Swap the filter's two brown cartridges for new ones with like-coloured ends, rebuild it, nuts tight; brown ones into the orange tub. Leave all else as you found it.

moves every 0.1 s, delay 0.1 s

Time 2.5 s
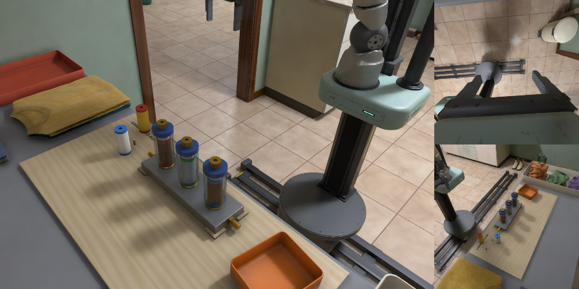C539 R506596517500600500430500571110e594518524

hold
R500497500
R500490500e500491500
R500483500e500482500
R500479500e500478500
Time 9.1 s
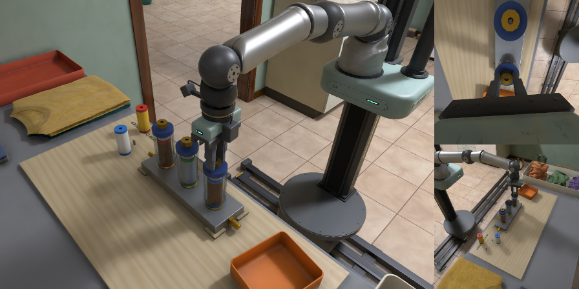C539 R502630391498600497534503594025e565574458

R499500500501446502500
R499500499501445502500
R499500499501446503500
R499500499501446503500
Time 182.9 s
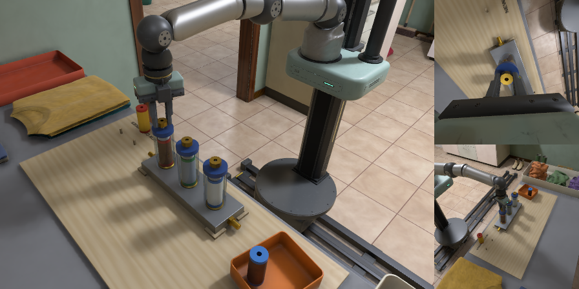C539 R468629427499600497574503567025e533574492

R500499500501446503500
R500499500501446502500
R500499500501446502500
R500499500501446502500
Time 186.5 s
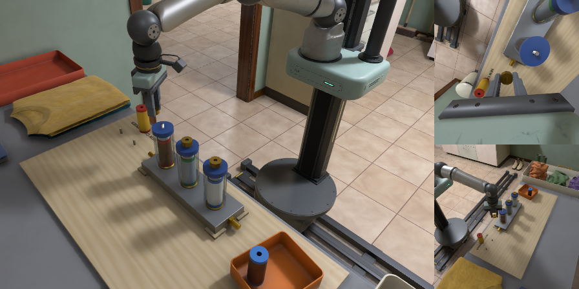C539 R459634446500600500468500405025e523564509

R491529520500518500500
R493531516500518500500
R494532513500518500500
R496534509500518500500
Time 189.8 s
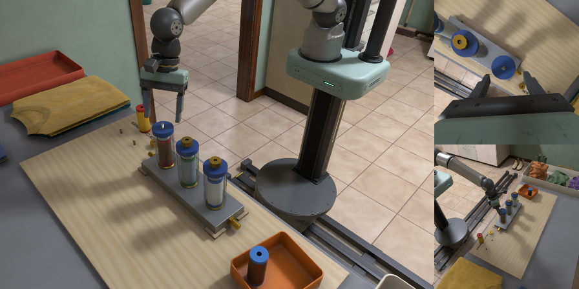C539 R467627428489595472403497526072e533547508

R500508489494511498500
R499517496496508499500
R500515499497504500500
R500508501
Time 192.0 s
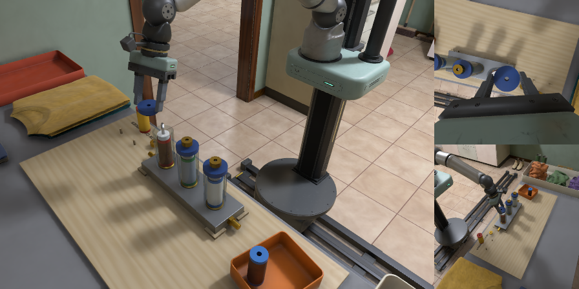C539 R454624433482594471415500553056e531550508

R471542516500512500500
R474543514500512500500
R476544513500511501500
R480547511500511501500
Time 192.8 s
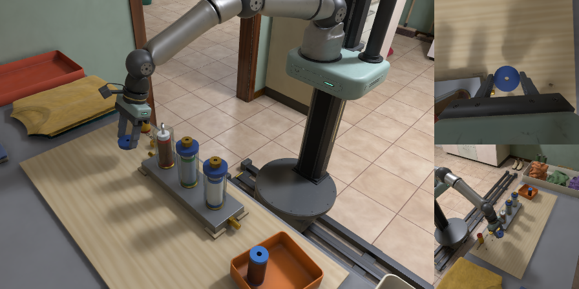C539 R437661442474594478435500576056e522578504

R499518501500501500500
R500507500
R500502500
hold
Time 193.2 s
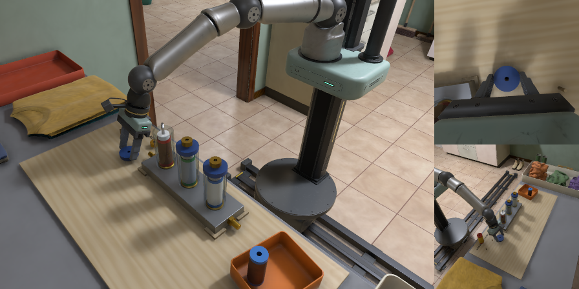C539 R436668442473594478436500577056e521581504

hold
R500500500500500500516
hold
hold
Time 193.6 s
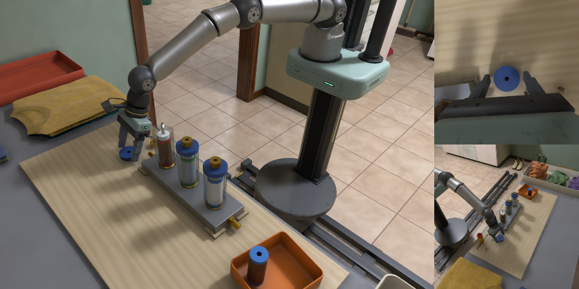C539 R436668442473594478436500577072e521581504

hold
R500491500
R500476500
R503461498
R507453496499500501500
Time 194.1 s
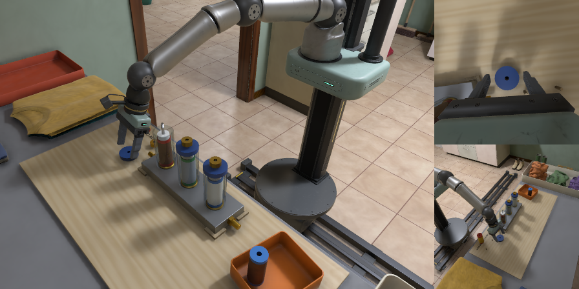C539 R436661442473594478436500577072e522575505

R512450493498500502500
R518450490498500503500
R524454486498500503500
R529458483497500503500
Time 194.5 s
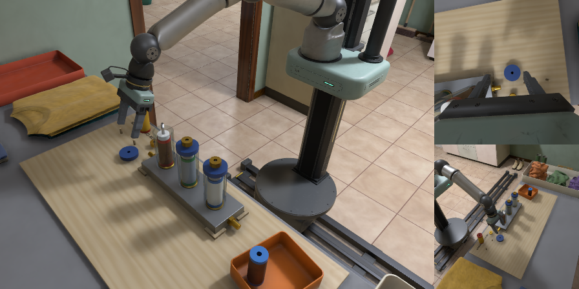C539 R443639439470592476436500577072e530555505

R533463481497500503500
R537467479497500503500
R536477479497500503500
R531490482498500504500
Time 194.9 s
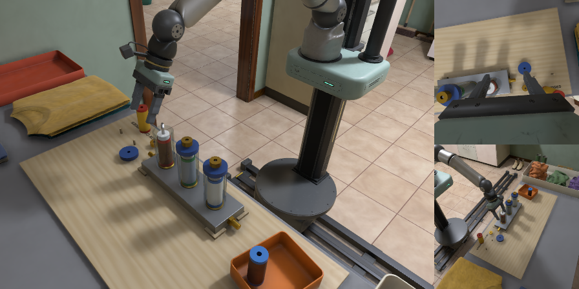C539 R458623430465589471436500577072e543540504

R522508487498500503500
R512527493498500502500
R504537497
R501537499
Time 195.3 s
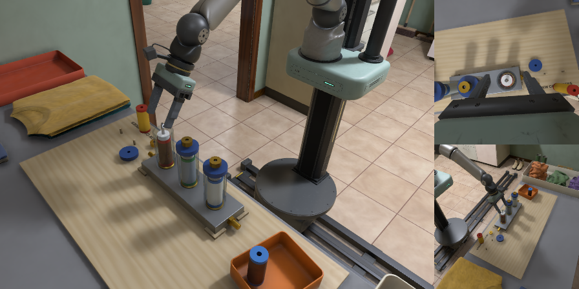C539 R466630426462587468436500577072e546540501

R500527500
R499515501
R500506500
hold
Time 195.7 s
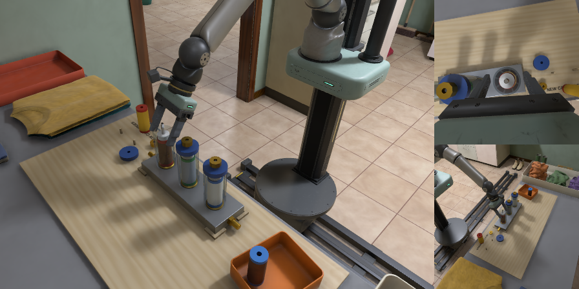C539 R466640426462587468436500577072e545543499

hold
R500500500500500501477
hold
R500500500500500500500
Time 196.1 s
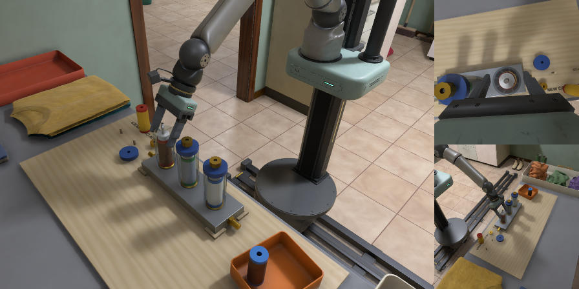C539 R466640426461587468436500577057e545543498

hold
hold
R500499500500500500493
R500499500500500500504
hold
R500500500
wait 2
R500485500
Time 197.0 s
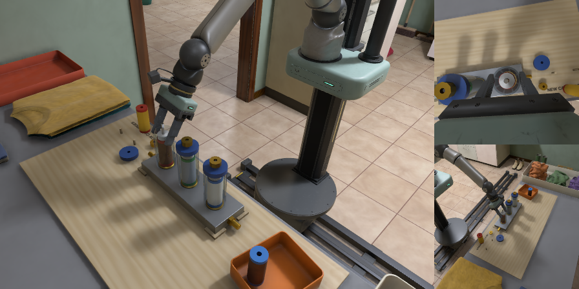C539 R466640426461587468436500577054e545543499

R500469500
R500455500
R500450500
R500448500
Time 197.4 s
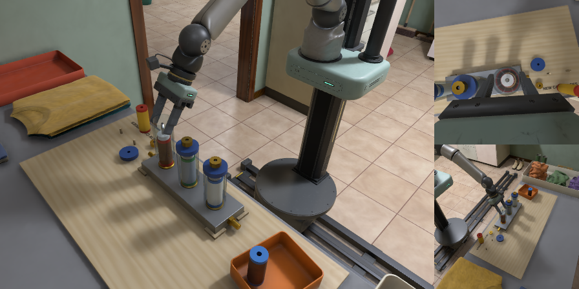C539 R466625425461587468436500577054e548536503

R500448501
R499449501
R497450502
R491459506
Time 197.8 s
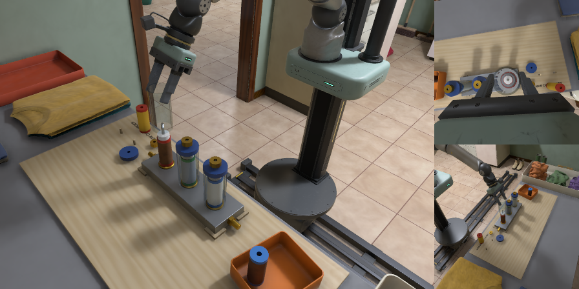C539 R466603426461587468436500577054e551530507

R484471511
R475489517
R467504523
R464517525
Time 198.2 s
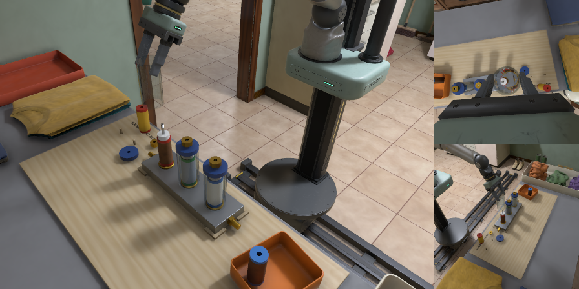C539 R455594433462587468436500577054e546532510

R464525525
R465530525
R466533524
R469534523
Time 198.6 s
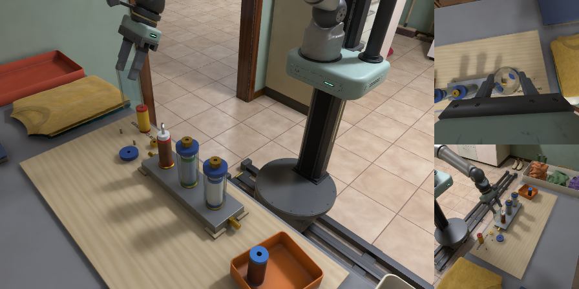C539 R441604443462587468436500577054e535540514

R471537521
R472539520
R475542518
R479544515
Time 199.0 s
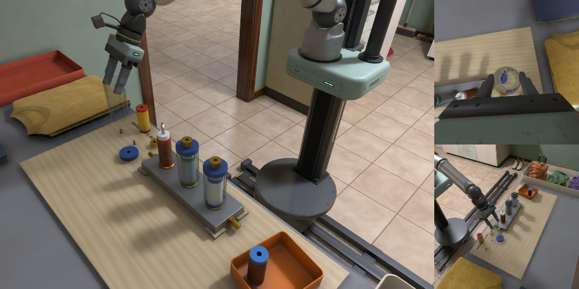C539 R429621452462587468436500577054e525551516

R483545512
R489544508
R494540505
R498529502
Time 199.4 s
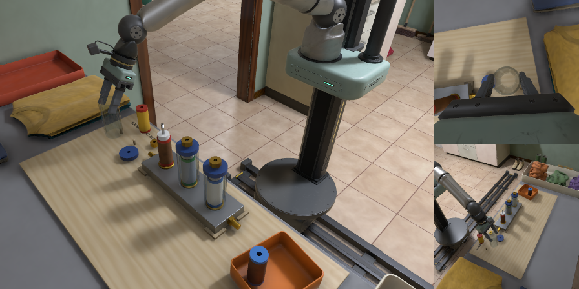C539 R422641456462587468436500577054e519563517

R499517501
R500507500
hold
hold
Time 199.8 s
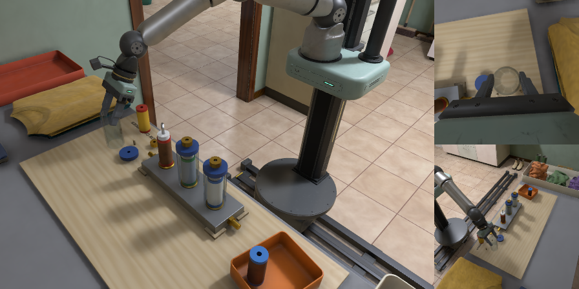C539 R422647456461587468436500577054e518565517

hold
R500500500500500500518
hold
hold
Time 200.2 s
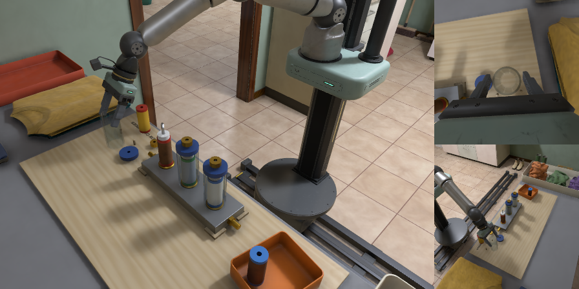C539 R422647456461587468436500577072e518565517

hold
R500492500
R500478500
R506469497501500499475
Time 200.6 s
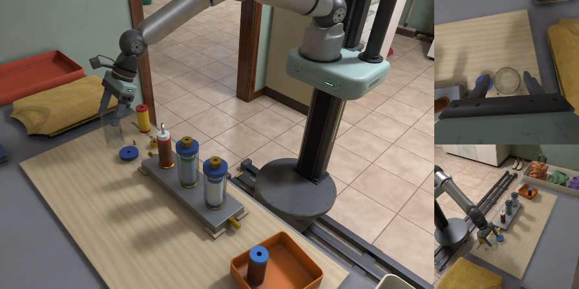C539 R422643456461587468436500577072e519563517

R515469490502500498500
R526475482503500496500
R536480476505500494500
R543484471506500493500
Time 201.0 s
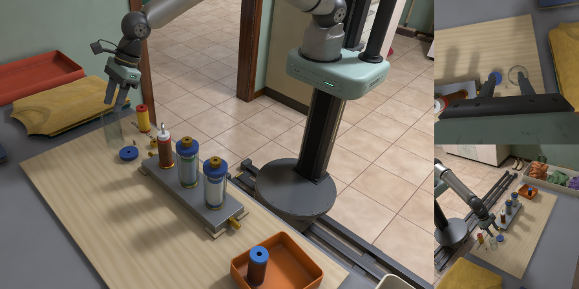C539 R432632450466590472436500577047e526554512

R544486469506500493500
R544487470506500492500
R544488471506500492500
R544490471506500493500
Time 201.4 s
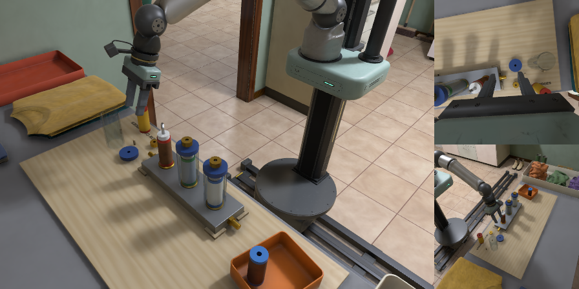C539 R452626437477595481436500577047e535551503

R543494471506500493500
R534503477505500493500
R520516487504500495500
R508526495502500497500
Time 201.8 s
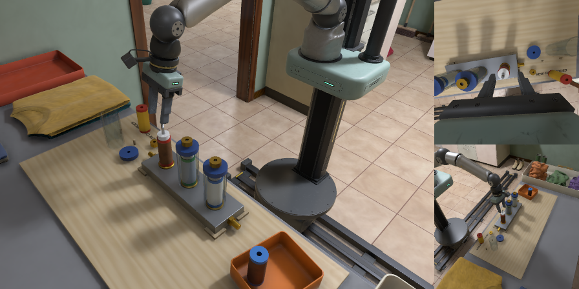C539 R467629427486598489436499577047e539553496

R503530498
R501526499
R500515500
R499506500
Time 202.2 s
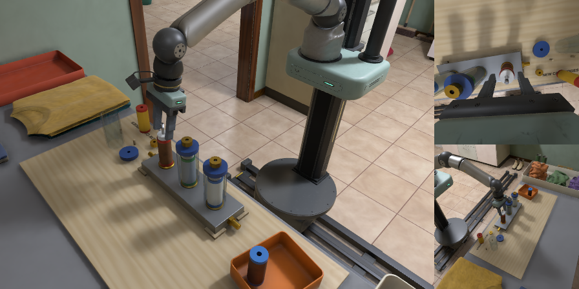C539 R467638427486598489436500577047e538557495

R499502500
R500501500
R500500500500500500475
R500499500
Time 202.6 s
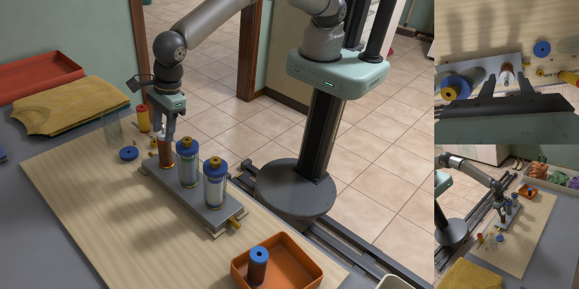C539 R467638427486598489436500577031e538558495

hold
hold
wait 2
R500485500
R500470500
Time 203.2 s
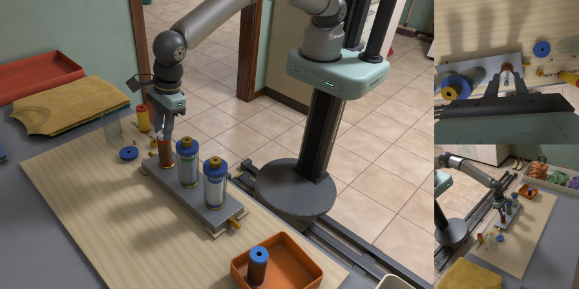C539 R467638427486598489436500577031e538557495

R501459501
R503458501
R509468502
R515486504
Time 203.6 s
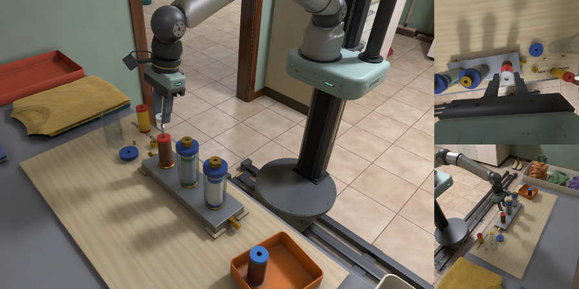C539 R468620427486598489436500577031e541550497

R521510506
R524529506
R524540506
R522544506
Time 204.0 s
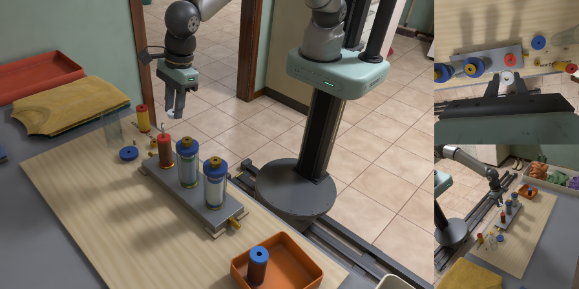C539 R478627429486598489436500577031e546542498

R520547506
R517549505
R513550504
R509549502
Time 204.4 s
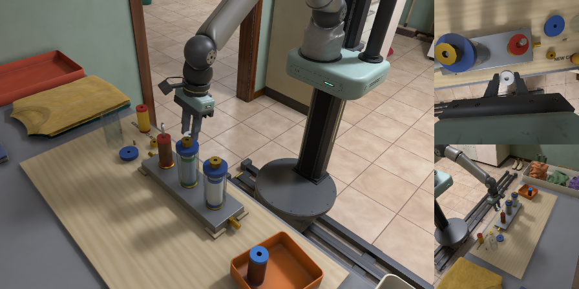C539 R486648432486598489437500577031e546545495

R506546501
R504540501
R502529501
R500517500
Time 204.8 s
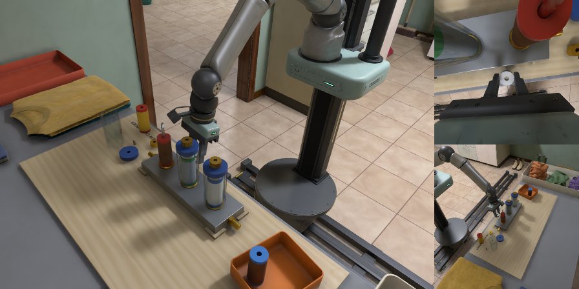C539 R488667433486598489436500577031e544554492

R500507500
R500502500
hold
hold
R500500500500500500516
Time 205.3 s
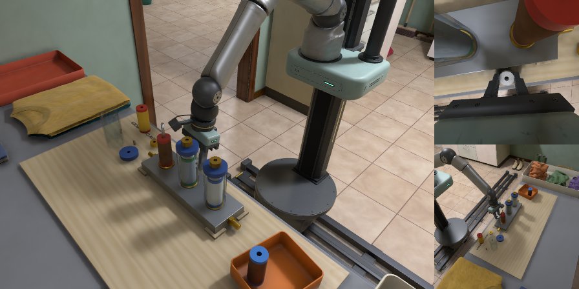C539 R488670433486598489436500577031e543555491

hold
hold
hold
R499492500
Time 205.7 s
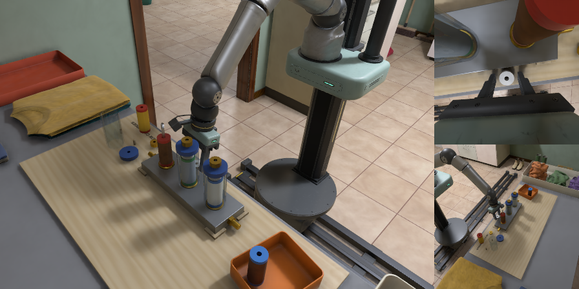C539 R488670433486598489436500577047e543555491

R499477499
R496462499499500501506
R490452497497500503500
R483450495495500506500
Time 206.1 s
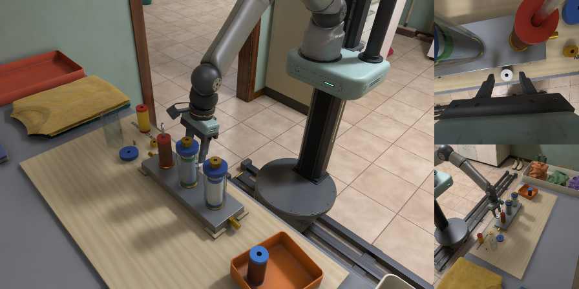C539 R486655432484598487437500577053e546547495

R478451493493500509500
R473453492492500511500
R469455492491500511500
R470462491491500511500
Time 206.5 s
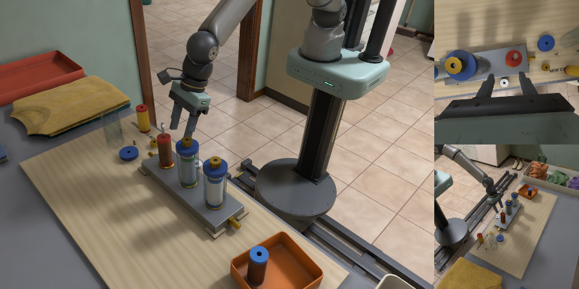C539 R475634428470592475436500577053e549538500

R473473492491500511500
R481493494492500510500
R491521497494500508500
R498536498496500505500
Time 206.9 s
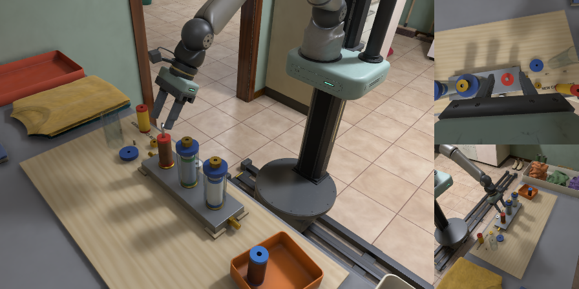C539 R466631426457583465436500577053e548538501

R500537500
R500527502
R500515500
R500506499
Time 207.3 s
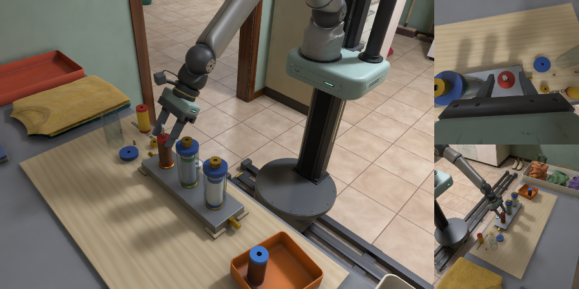C539 R466643426456582464436500577053e546543498

hold
hold
R500500501500500500474
hold
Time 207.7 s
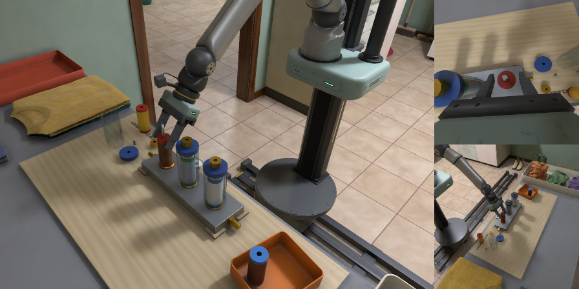C539 R466644426456582464436500577036e546543498

R500500500
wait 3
R500484500
R500468500
R500449500499499501500
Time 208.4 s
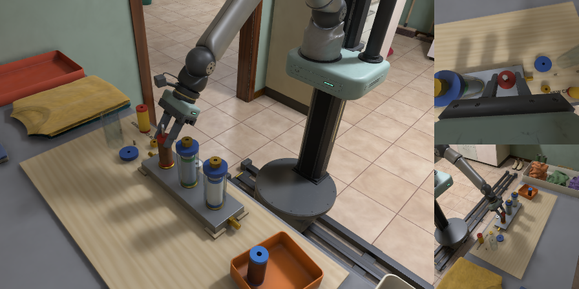C539 R466639426457583464437500577036e547541499

R500440500499498501500
R501434501499497501500
R502434501499497501500
R503439500499496501500
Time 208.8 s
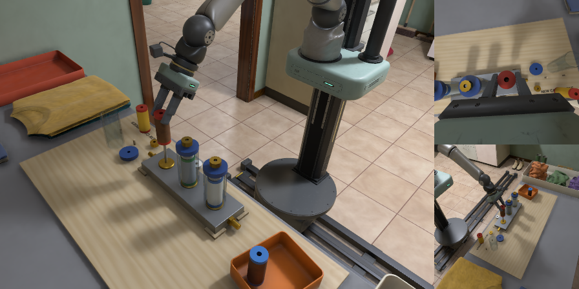C539 R466618426457582462434500575036e551531507

R505445497500496500500
R511455491500496500500
R516477483501496500500
R523487473500496500500
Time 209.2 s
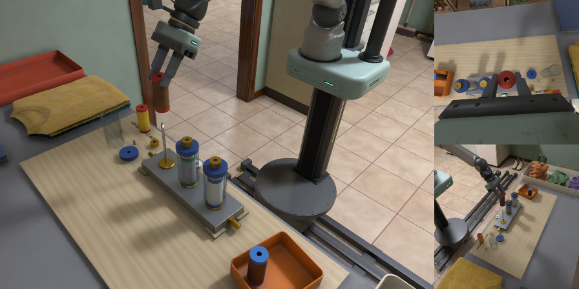C539 R469596423459582460430500571036e555526510

R531491467500497499500
R535497463500497500500
R537504461500496500500
R537508461500496500500
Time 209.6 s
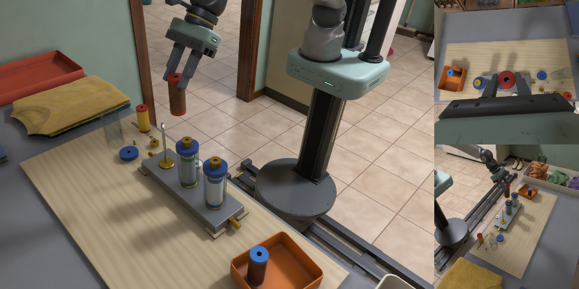C539 R483593408461582458426500567036e560527503

R536511463500496500500
R536513462500496500500
R536513463500496500500
R536514462500496500500
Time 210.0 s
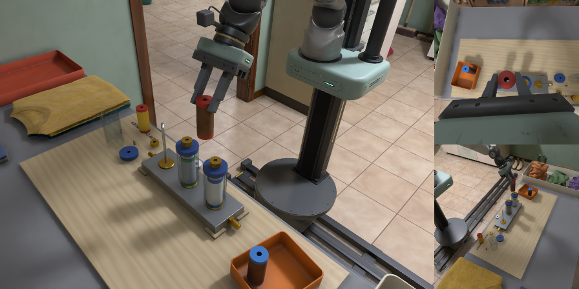C539 R499598392464582456422500563036e566533493

R536515462499496500500
R535516463499496500500
R534517464500496500500
R534519464500496500500
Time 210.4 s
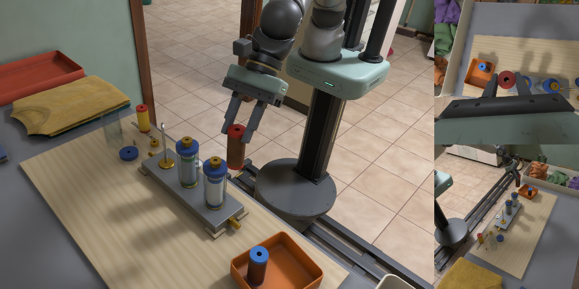C539 R515604375467582453418500558036e571542483

R533523465500496500500
R531527467500496500500
R529532469499497500500
R525537474499497500500
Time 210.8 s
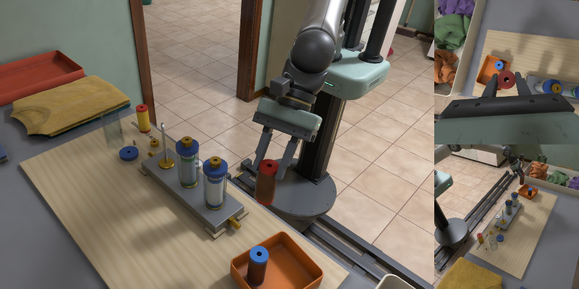C539 R530616361470582452415500553036e576556473

R519540480
R511539488500499500500
R506534494
R503520498
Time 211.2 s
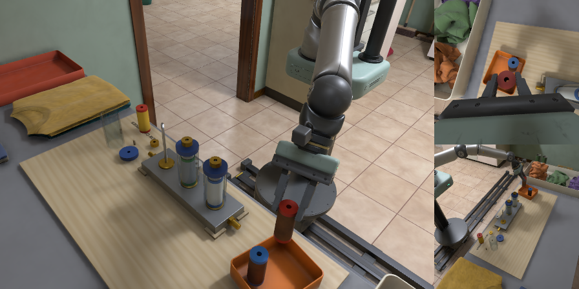C539 R537634353471582451414500551036e578569468

hold
hold
hold
R499512501
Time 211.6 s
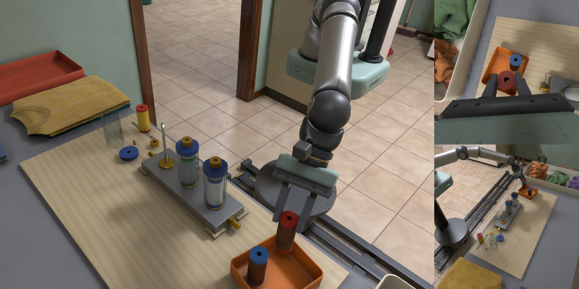C539 R537636353471582451414500551036e578569467

R499524501
R499531500
R500530500
R500522500
